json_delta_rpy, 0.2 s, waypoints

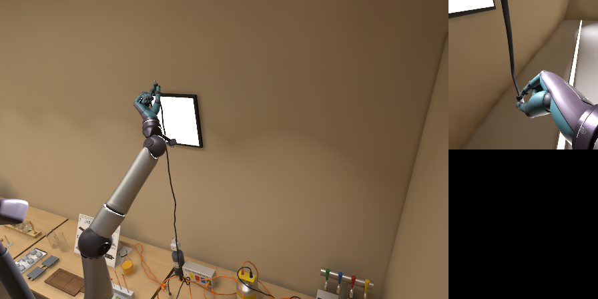R 517 -68 2119, 62 -12 78, 20 98 -1, 2, tips 14 35 125, 16 59 126, 7 45 63, -10 44 55, -22 42 50. Base. Camera -303 -746 2353, 80 41 -44, 42 -91 -8

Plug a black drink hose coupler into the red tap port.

{"arm": {"position": {"x": -0.1, "y": 0.0, "z": 0.4}, "rotation": {"roll": -0.1, "pitch": 0.0, "yaw": 0.0}, "grip": 0.00, "thumb": {"thumb_x": 5.0, "thumb_y": 31.5, "thumb_z": -14.0}, "index": {"index_x": 5.0, "index_y": -31.1, "index_z": -15.2}, "middle": {"middle_x": 0.0, "middle_y": 0.0, "middle_z": 0.2}}}
